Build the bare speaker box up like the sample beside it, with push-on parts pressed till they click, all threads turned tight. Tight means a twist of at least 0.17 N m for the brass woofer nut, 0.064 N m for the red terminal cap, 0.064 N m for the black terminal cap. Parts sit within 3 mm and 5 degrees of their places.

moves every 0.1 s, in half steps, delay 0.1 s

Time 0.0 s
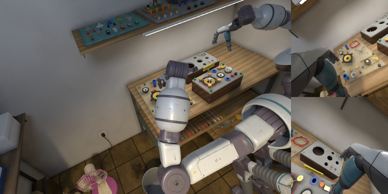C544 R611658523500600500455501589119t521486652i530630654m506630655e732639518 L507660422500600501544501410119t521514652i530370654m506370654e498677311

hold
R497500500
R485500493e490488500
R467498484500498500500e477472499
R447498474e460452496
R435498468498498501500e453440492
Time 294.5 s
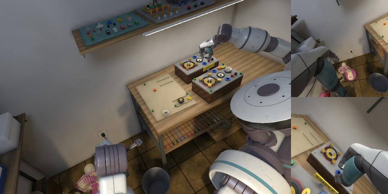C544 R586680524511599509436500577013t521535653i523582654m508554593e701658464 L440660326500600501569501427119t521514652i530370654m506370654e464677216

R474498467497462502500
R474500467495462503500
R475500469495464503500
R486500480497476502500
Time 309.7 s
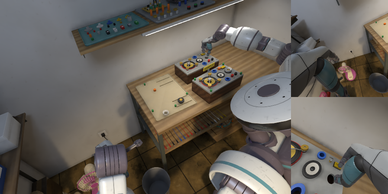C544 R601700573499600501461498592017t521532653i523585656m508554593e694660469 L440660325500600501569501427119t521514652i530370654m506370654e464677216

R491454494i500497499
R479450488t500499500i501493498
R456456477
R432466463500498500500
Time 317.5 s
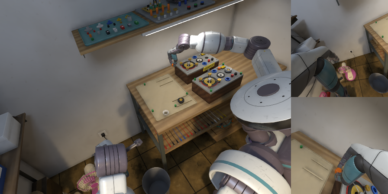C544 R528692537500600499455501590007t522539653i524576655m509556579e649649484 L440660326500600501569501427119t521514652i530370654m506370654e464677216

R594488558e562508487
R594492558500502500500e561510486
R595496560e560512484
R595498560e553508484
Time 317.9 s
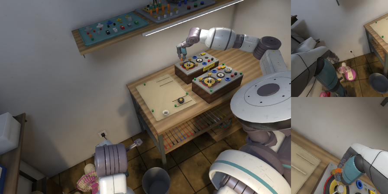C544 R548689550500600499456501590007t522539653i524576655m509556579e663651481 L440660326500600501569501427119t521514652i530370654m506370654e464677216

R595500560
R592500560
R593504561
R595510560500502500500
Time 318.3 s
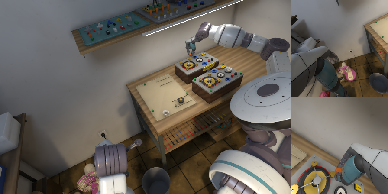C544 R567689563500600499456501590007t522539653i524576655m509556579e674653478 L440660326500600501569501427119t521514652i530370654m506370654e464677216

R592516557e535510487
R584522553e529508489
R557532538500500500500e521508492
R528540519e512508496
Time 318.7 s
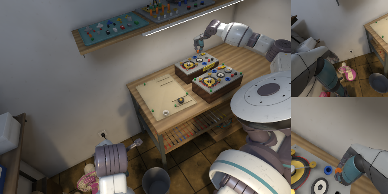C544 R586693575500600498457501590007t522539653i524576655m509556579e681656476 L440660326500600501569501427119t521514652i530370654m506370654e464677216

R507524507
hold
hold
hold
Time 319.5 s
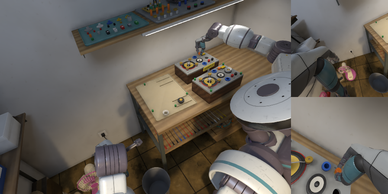C544 R588699576498600498457501590007t521539653i524576655m509556579e683657475 L440660326500600501569501427119t521514652i530370654m506370654e464677216

R498510501
R498510501
R500512500
R500510500
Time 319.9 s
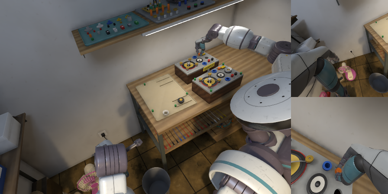C544 R588701576498600498457501590007t521539653i524576655m509556579e683658475 L440660325500600501569501427119t521514652i530370654m506370654e464677216

R500506500
hold
hold
Rt501506498i501493498
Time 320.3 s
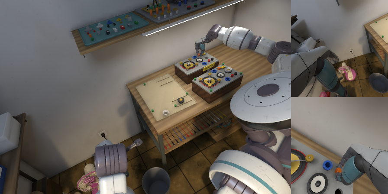C544 R588702576498600498457501590007t521539653i524576655m509556579e684658475 L440660326500600501569501427119t521514652i530370654m506370654e464677216

Rt500502499i500498499
Rt500499500i500501500
hold
Rt500499500i500501500
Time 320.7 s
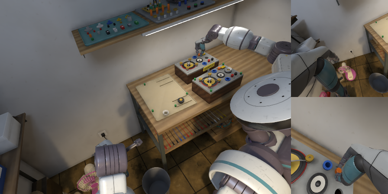C544 R588702576498600498457501590009t521538653i523577655m509556579e684658475 L440660326500600501569501427119t521514652i530370654m506370654e464677216

Rt500499500i500501500
Rt500497500i499503500
Rt500494500i499507500m500498503
Rm500499504
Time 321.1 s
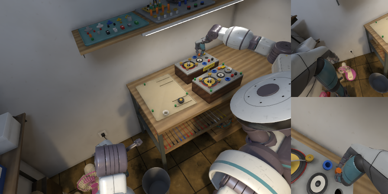C544 R588702576498600498457501590012t521536653i523580655m509556579e684659475 L440660326500600501569501427119t521514652i530370654m506370654e464677216

Rm500499509
Ri500501500m500501506
Rm500500503
R500498500m500500503
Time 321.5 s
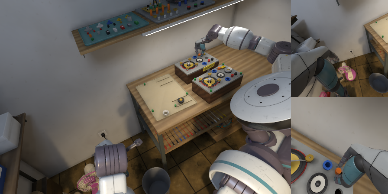C544 R588702576498600498457501590018t521531653i523585655m509555587e684659475 L440660326500600501569501427119t521514652i530370654m506370654e464677216

R500486500m500500503
R502472499
R503472493m500500503
R506480488502500499500
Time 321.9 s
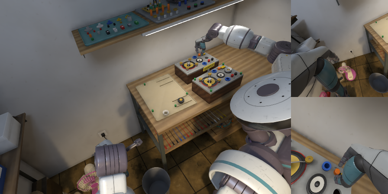C544 R588698576498600498457501590018t521531653i523585655m509555590e684658475 L440660326500600501569501427119t521514652i530370654m506370654e464677216

R516490474502500496500m500500502
R522496462502500496500m500500502
R517504473
R507512490
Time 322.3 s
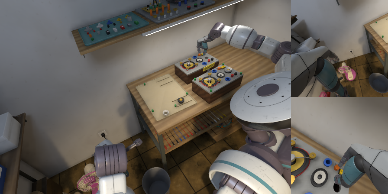C544 R592696570500600500457500590018t521531653i523585655m509555592e688658472 L440660326500600501569501427119t521514652i530370654m506370654e464677216

R501522502
R501528504
R503534505499500498500
R503544505
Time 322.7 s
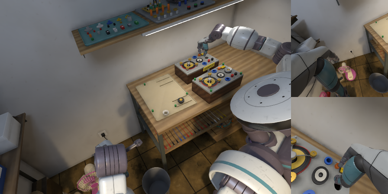C544 R592698570499600501457499590017t521531653i523583654m509555593e690659471 L440660325500600501569501427119t521514652i530370654m506370654e464677216

R505552507
R506560508i500503501
R506562508i499504501
R506562505i499506502
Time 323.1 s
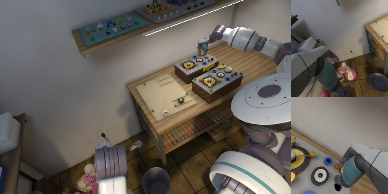C544 R592699571497600504457495590016t521531653i523581653m509555593e691660471 L440660324500600501569501427119t521514652i530370654m506370654e464677216

hold
Ri499507502
R506558505i499508503
R504542502
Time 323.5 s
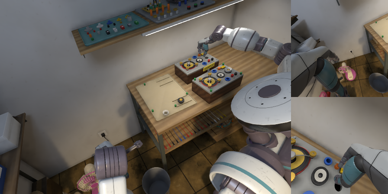C544 R592699571496600504457495590016t521531653i523581653m509555593e691660471 L440660324500600501569501427119t521514652i530370654m506370654e464677216

R503524500i498509503e489490508
R500508500
R497492500i499508502
R498474501i499507501
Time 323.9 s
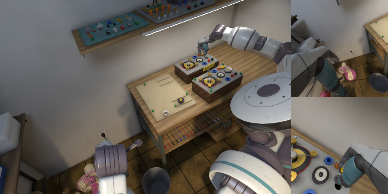C544 R592698570499600501457498590018t521531653i522585655m509555593e691659471 L440660325500600501569501427119t521514652i530370654m506370654e464677216

R496458498t501501500i501496500
R491452484499502498500t501504501i501491499
R482454471500504500500t501503500i502488498m500500499
R467462447500506500500t500500501i500495499m499500500
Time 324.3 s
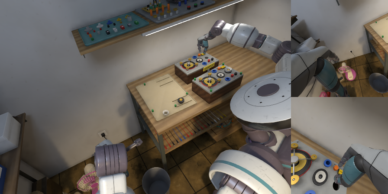C544 R591690568500600500458500591016t521533653i523584656m509555593e689657472 L440660325500600501569501427119t521514652i530370654m506370654e464677216

R452472426499510498500t500502500e499488498
R442484411499512498500e496486501
R439492408500512500500e492490503
R442500409499512498500m501500500e487494507
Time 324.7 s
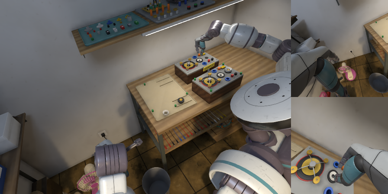C544 R581684552500600500464500593012t522535654i523580655m508555593e689655472 L440660326500600500569501427119t521514652i530370654m506370654e464677216

R440504410499512498500e480490510
R439506408497510500500
R440510410497510500500
R440512410498512501500
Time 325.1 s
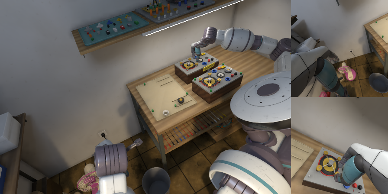C544 R568685532500600500472500596012t522536654i523581655m509555593e685654473 L440660326500600500569501427119t521514652i530370654m506370654e464677216

R440514410500512500500e458488517
R442516411499512498500e452484519
R442518411497510500500e445482520
R440520410497510500500
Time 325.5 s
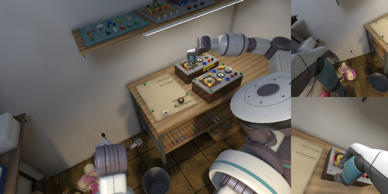C544 R556688513500600500481500598012t522536654i523581655m509555593e677651477 L440660326499600500569501427119t521514652i530370654m506370654e464677216

R443522410499512498500
R442524411499512498500e425488522
R443526413499510498500e421488520
R443528413500510500500e417490518
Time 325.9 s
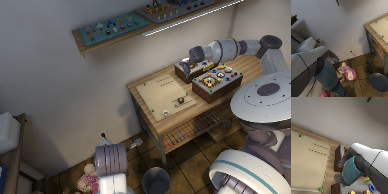C544 R544693494500600500489500599012t522536654i523581655m509555593e663649481 L440660326500600500569501427119t521514652i530370654m506370654e464677216

R443532413498512501500e410492515
R444536415497512500500e406492513
R445540414499510498500e401494509
R445544416499510498500e398476502
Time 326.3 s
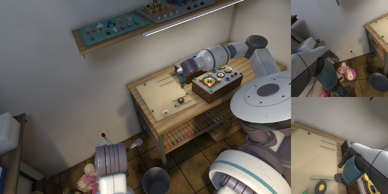C544 R532700476500600500498500600012t522536654i523581655m509555593e645647484 L440660326499600500569501427119t521514652i530370654m506370654e464677216

R447552420499510498500e398462495
R456560431500508500500e411468492
R465570444500506500500e422496494
R480566468498504501500
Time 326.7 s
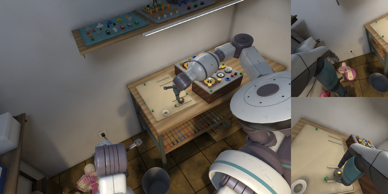C544 R522712460500600501505499600012t522536654i523581655m509555593e624641484 L440660325500600500569501427119t521514652i530370654m506370654e464677216

R493554490
R500526503
R503510500
hold
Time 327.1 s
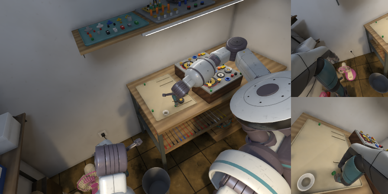C544 R520721457500600500506500600012t522536654i523581655m509555593e617646484 L440660326500600500569501427119t521514652i530370654m506370654e464677216

hold
R494514502499500498500
R491528501
R494534502
